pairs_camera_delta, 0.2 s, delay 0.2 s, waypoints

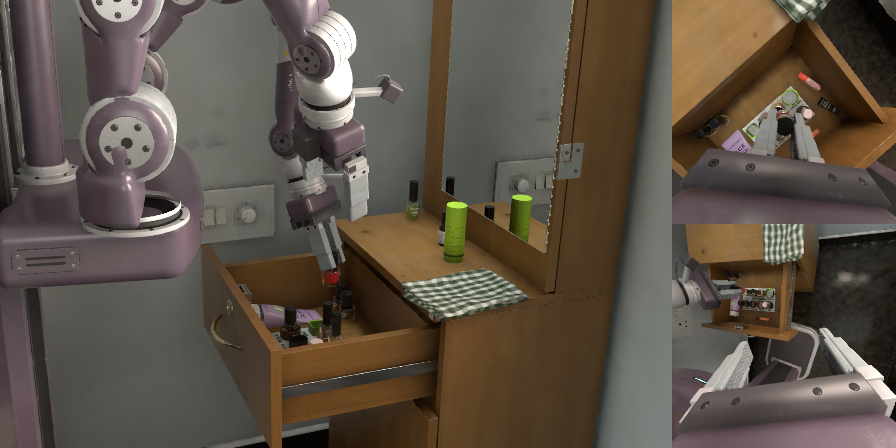R -3 -47 1170, 6 73 68, 57 53 -63, 94. L -8 62 1515, 30 94 14, -50 28 -82, 22. Base. Camera 1299, 2 -94 -34

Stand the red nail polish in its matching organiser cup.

R: position x=+0 y=+0 z=+0 rotation rx=+0.0 ry=+0.0 rz=+0.0 | L: position x=-39 y=+78 z=+8 rotation rx=+0.0 ry=+0.3 rz=+0.2 grip=-22 | base forward=+0 left=+0 turn_left=+0.0
